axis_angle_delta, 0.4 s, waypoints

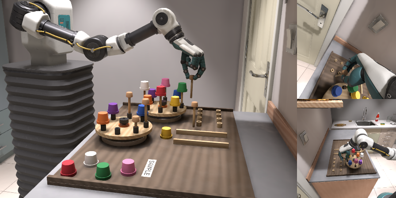R 715 -130 152, 0 0 -100, 100 0 0, 13, tips 15 33 124, 23 61 125, 6 60 125, -9 40 58, -21 39 53. Base. Camera 957 -1166 350, -35 90 -26, 93 37 0

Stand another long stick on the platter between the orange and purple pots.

position: -2.7 -4.6 7.7; rotation: 0.12 0.98 0.15 0.2; gripper: 0.0; thumb: 0.1 1.1 -0.3; index: -0.1 -0.6 -0.1; middle: 0.0 -0.5 -0.2; ring: -0.1 0.2 -0.2; little: 0.0 0.1 -0.1
base: 0.0 0.0 0.0
